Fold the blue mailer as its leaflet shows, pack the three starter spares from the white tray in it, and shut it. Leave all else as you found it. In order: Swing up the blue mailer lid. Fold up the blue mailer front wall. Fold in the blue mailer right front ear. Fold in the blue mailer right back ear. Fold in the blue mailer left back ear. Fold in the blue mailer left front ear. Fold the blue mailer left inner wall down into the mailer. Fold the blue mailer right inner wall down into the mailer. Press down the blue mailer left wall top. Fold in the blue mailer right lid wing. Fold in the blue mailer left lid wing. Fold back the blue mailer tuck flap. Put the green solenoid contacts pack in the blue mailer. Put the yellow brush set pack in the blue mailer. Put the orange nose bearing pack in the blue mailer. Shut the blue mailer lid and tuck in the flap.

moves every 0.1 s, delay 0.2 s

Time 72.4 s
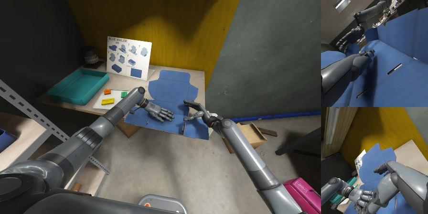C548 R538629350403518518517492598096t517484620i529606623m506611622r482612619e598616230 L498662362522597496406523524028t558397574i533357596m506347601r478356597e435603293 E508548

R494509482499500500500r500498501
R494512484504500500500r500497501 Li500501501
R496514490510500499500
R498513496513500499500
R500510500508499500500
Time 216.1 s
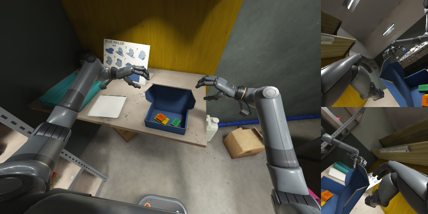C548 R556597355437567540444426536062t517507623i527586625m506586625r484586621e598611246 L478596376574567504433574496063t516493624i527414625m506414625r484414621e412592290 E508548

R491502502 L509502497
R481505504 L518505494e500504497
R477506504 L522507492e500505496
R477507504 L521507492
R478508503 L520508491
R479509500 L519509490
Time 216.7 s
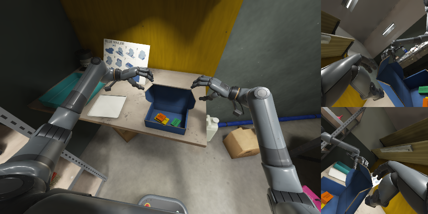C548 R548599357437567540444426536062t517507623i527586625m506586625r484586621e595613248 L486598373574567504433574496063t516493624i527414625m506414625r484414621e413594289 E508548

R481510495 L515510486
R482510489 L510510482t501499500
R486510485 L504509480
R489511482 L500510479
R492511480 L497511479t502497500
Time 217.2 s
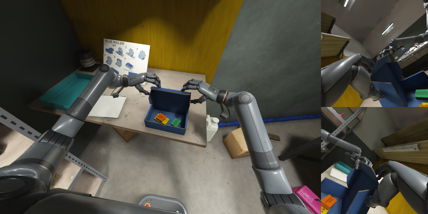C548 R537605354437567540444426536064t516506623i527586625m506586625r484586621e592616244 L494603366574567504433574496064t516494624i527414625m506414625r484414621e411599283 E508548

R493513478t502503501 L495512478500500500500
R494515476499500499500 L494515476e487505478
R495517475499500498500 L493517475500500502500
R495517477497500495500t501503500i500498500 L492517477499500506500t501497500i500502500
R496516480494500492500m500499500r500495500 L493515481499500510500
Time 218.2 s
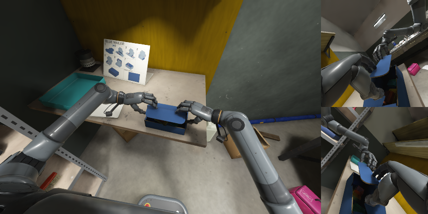C548 R532620332453583530430445544058t517511624i527585625m506586625r484582621e597616228 L487618344555583503417555495061t518491623i527414625m506414625r484414621e396595268 E508548

R497519490490500485500i500501500 L497519490499500517500
R499512494494500491500r500501500 L498512494499500511500i500501500
R500504498
Rm500498500 L500500499i500498500
hold
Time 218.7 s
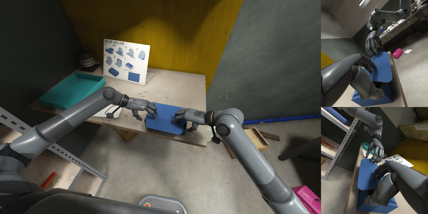C548 R532628327474595517420469551063t517507624i527586625m506588625r484586621e600614231 L485626339531595502405531494062t517493624i527416625m506413625r484414621e393589270 E508548

Rm500497500
Rm500497499
hold
Rm500497499 L501500499
Rm500497500
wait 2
R501487505t500504500i499495500m500494501r501494500 L501487505t500495500i500505500m500505500r500505500e499493506
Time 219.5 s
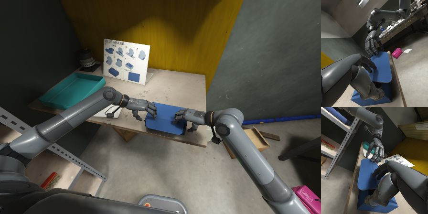C548 R532628327474595517420469551062t517507624i527586625m506586624r484586621e600614231 L485627339531595502405531494062t517493624i527414625m506413625r484414621e393589270 E508548

R503474510t500510500i499490500m500489501r501489500 L503473510
R504470514t500503500i500498500m500499500r501494500 L504469514t500495500i500505500m500505500r500505500
R505471515t500512499i500493500m500497499r500495500 L504471516t500496500i500504500m500505500r500504500
R505472516t501522496i499488498m500494498r500498500e500493525 L504472517t500497500i500502500m500501500
R504473517500501500500t502529493i499483497m500490498e498493524 L504474520t501487499i499507499m500504499
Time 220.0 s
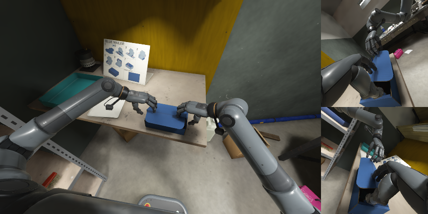C548 R534614333474595517420469551046t517517624i526578625m506580624r485578621e602611240 L486613345531595502405531494050t517487624i527420625m506420625r484420621e394585276 E508548

R498478515500508499500t502524494i499485497m500489499 L504486530500499498500t500499500i500501500m500501500
R493484512499515499500t499487502i501506501m500501501 L504499540500499497500t500491499i500506499m500504499
R491487510499519499500t498479505 L503505544501499496500t499505500i500498500m500500501
R490486510499519499500 L504506544501498496500t500504500
R490486510499519499500 L509512539i500497501
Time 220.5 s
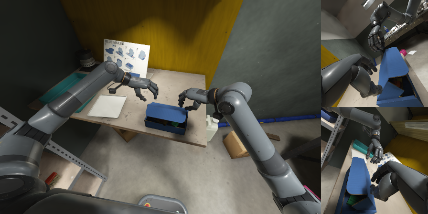C548 R532605340479596520431471566029t518527622i526571624m506573624r485576621e599610249 L488608363535594502406535493039t517479623i526425624m506423624r485421621e404585288 E508548

R490487509500519500500 L514518534501499498500
R489491506499519501500 L518526528501499499500m500500499
R487494503498519502500 L522531522
R486496500498518503500 L526532515
R486497499498518504500 L528531508
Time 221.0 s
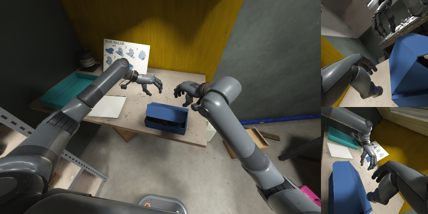C548 R526599344486596523460473587040t517518624i526575624m506575624r485576621e590611256 L496620381537593503408538492047t517485623i526422625m506422624r485421621e422587299 E508548

R486498499498518504500 L531530499
R486498499498518504500 L531526493e515508500
R485498499498518504500 L520516494
R485498499497519504500
R485498499497519504500
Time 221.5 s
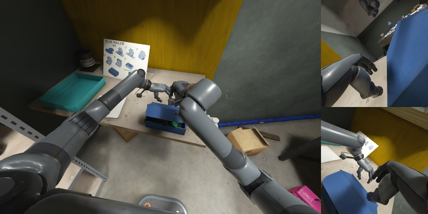C548 R518598344487596524494475597040t517518624i526575624m506575624r485576621e578614261 L511634381537593504408537491047t517485623i526422625m506422624r485421621e432591301 E508548

R484499499498517503500e481496514
R480507496498513502500e493492514
R478514493499509502500e501491512
R487511495499505501500e503494507
R496504498 L501500499
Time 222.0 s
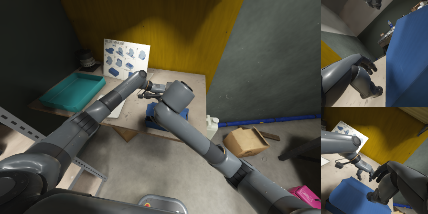C548 R508601342489596525524479595040t517518624i526575624m506575624r485576621e571611268 L511634381537593504408537491047t517485623i526422625m506422624r485421621e433591301 E508548

hold
hold
R498508497 L500501497
R497517494500499500500 L500502493500499500500
R498521493 L500502491
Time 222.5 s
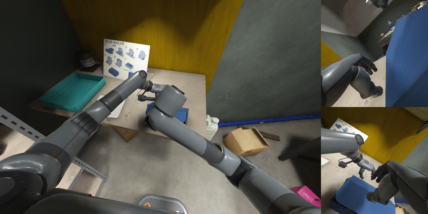C548 R507604341488596524524480595040t517518624i526575624m506575624r485576621e571611268 L511635380537593504408537491047t517485623i526422625m506422624r485421621e432591301 E508548

R498520493500499500500 L500501491500499500500
R498520497 L500501495
R499521500501499500500
R501520505503499500500
R502520508505500499500
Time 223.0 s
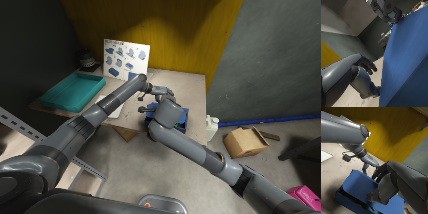C548 R506614339488596524523479595041t517518624i526575624m506575624r485576621e574615262 L511635377537593504408537490047t516485623i526422625m506422624r485421621e429593299 E508548

R503516511510501498500e512499495
R503513513513500497500
R503508509509500498500t501504499 Lt501500501
Lt502500501
Rt501506499
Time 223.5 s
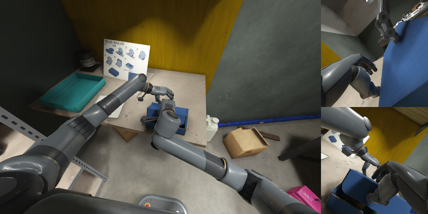C548 R507621344492592539522464591044t517514624i526575624m506575624r485576621e579615259 L511635377537593504408537490047t516485623i526422625m506422624r485421621e429593299 E508548

R500501502501500500500t500507500
hold
Rt501508500 Lt503500500
hold
Rt501508500
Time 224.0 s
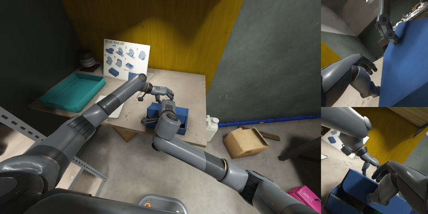C548 R507622344491591540522463590043t516516623i526575624m506575624r485576621e580615259 L511635378537593504408537490047t516485624i526422625m506422624r485421621e429593299 E508548

hold
hold
hold
hold
R503506501499500500500t502506499 Lt503500499
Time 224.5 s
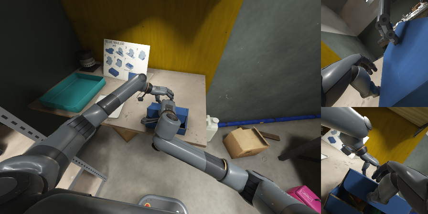C548 R507622344491591540522463590040t516518624i526575624m506575624r485576621e580615259 L511635378537593504408537490047t516485624i526422625m506422624r485421621e429593299 E508548

R505512500
R504516496506501499500
R501517493512501497500
R501512495509500497500t499505499
R501505498r500499500
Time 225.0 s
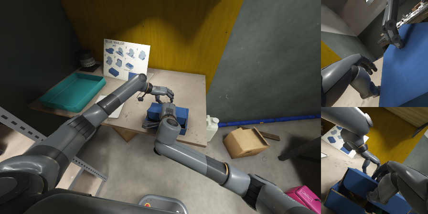C548 R508628342494587548520454586041t519519624i526575624m506578625r485577621e582616254 L512635377537593504408537490046t517484623i526422625m506422624r485421621e430593299 E508548

Rt498505500m500497500r500498500 Lt502501501
Rm500496500
R501502501499500501500t498501500i500504500m500499500r500501500 Lt502501501
R501503498493500502500t498494500i501509501m500506500r499507500
R501505494487500503500t498488500i501513501m500511500r499509500
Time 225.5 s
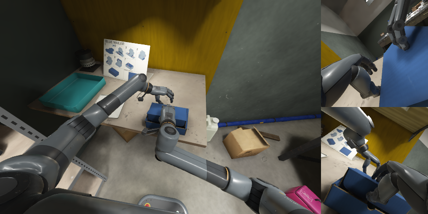C548 R508628341493587548520454586044t518517624i526577624m506578625r485577621e583617254 L512635377537593504408537490046t517485624i526422625m506422624r485421621e429593299 E508548

R500505493485500503500t498488499i501510500m500512499r499511500e496501503 Lt501501500
R500505494486500503500m500509499r499511499
R499506495487500503500t501496499r499508499
R499508496486500503500t501499500
R499509497488500503500r500499500 L500499502
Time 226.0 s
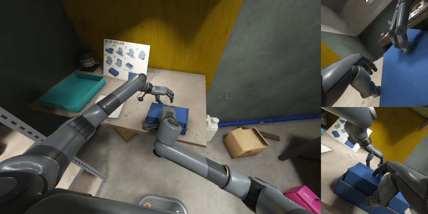C548 R507631337488596525522478595070t516504623i527589625m506594624r483593620e580617254 L512635377537593504408537490047t518485624i526422625m506422624r485421621e429593299 E508548

R500510498492500502500m500497500r500496501 L499499504
R500511498495500501500t500501500m500495501r501495501 L499498505t499500500
R500510499m500495501r501494501 L499498506
Rm500496501r501494500 L499498506
Rm500495501r501493500 L499499506
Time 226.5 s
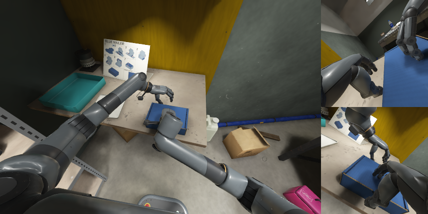C548 R507635337486598515522488597069t517505623i527589625m506592624r483593621e578618254 L511634380537593504408538490047t517486624i526422625m506422624r485421621e431592300 E508548

R500507499498500501500m500494501r501493500
Rm500493501r501494501 L500500502
Rm500493501r501494501
Rm500492500
Rm500491500
R499507499
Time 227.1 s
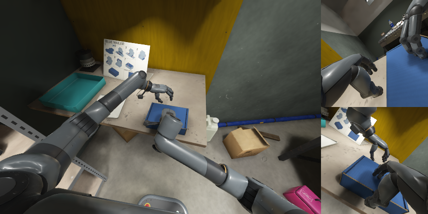C548 R507634337487598516522487597067t517505623i527589625m506590624r484589621e578618254 L511634381537593504408537490047t517485624i526422625m506422624r485421621e432591301 E508548

Rm500492500r501494500
L499500501
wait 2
Rm500492500
Rm500492501
R499501498 L492492502
R499491498 L477476505500499500500
R506482499499498500500r500500501e506496505 L466466505
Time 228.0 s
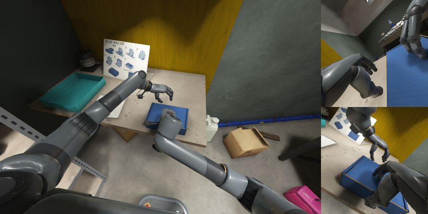C548 R507634337486598516522487597067t517505623i527589625m506589625r484587621e578618254 L510633381537593504408537490047t517485624i526422625m506422624r485421621e431591301 E508548

R518477501501494498500m500501499r500504500e518492502 L462466500
R531479501503491496500m500506499e530490495 L460472494
R541481501505488495500r500503499e540487489 L457480487
R545482501506486495500r500502500 L455485482
R545482501505486494500m500502500 L454486481
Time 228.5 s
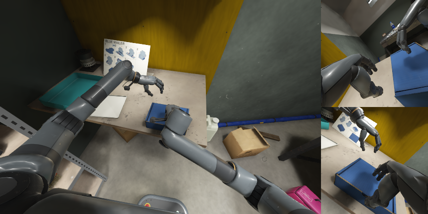C548 R517625336489598517511485598065t517505623i527589625m506586624r484587621e591613253 L491617380537593505408537489047t517485624i526422625m506422624r485421621e415587296 E508548

R545482501505486493500 L463489485e474493483
R546483502506486494500 L483495493
R536487502505489496500
R518494501502495498500
hold
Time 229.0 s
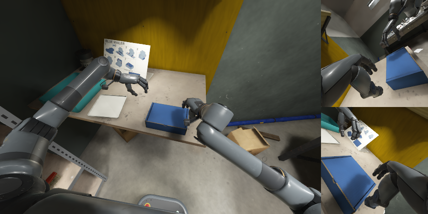C548 R542615338494597525482475595067t517505623i527589625m506588624r484589621e612601241 L474612373537593505408538489047t517485624i526422625m506422624r485421621e405584289 E508548

hold
hold
L500500500500499500500
hold
hold
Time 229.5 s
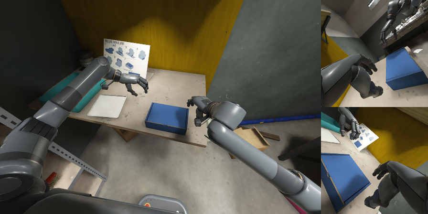C548 R544614338495597525480474594067t517505623i527589625m506588624r484589621e613601241 L474612373537593505408537489047t517485624i526422625m506422624r485421621e405584289 E508548

hold
R499500500
hold
hold
hold
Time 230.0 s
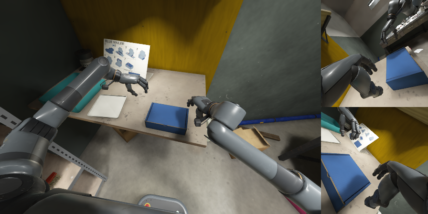C548 R544614338495597525480474594067t517505623i527589625m506588624r484589621e613601241 L474612374537593505408537488047t517485624i526422625m506422624r485421621e404584289 E508548

hold
hold
hold
hold
hold
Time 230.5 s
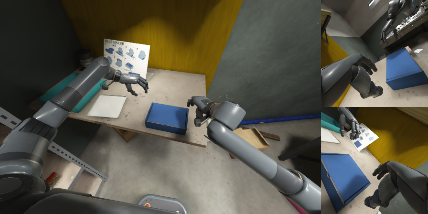C548 R544614338495597525480474594067t517505623i527589625m506588624r484589621e613601241 L474612374537593505408537488047t517485624i526422625m506422624r485421621e404584289 E508548

hold
hold
hold
hold
hold
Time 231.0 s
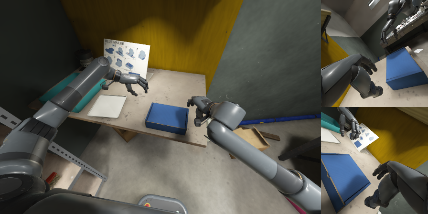C548 R544614338495597525480474594067t517505623i527589625m506588624r484589621e612601241 L474612374537593505408537488047t517485624i526422625m506422624r485421621e404584289 E508548

done
